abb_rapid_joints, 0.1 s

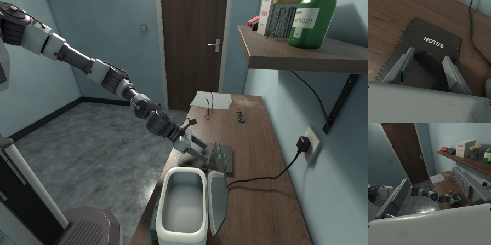R joints 71 39 -11 125 -67 13 -75, 448 -48 608, 25 97 -7, 97 -25 4, 104. L joints 44 30 -65 69 -3 -46 -104, 727 244 25, 78 13 -61, 17 -99 0, 67. Torso joints 832. Camera 772 -283 504, -20 82 -54, 97 23 -1
T_ROB_R: MoveAbsJ [71.4,38.9,-10.9,125.0,-66.8,13.1,-74.8], vmax, fine, tool0;
T_ROB_R: g_MoveTo 104.0;
T_ROB_L: MoveAbsJ [44.1,29.5,-65.0,69.3,-2.6,-46.3,-104.1], vmax, fine, tool0;
T_ROB_L: g_MoveTo 67.4;
Set_torso [831.8];

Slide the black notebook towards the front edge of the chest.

T_ROB_R: MoveAbsJ [71.5,38.8,-11.0,124.7,-66.8,13.1,-75.0], vmax, fine, tool0;
T_ROB_L: MoveAbsJ [44.0,29.1,-64.9,68.5,-3.7,-45.8,-104.0], vmax, fine, tool0;
T_ROB_L: g_MoveTo 68.0;
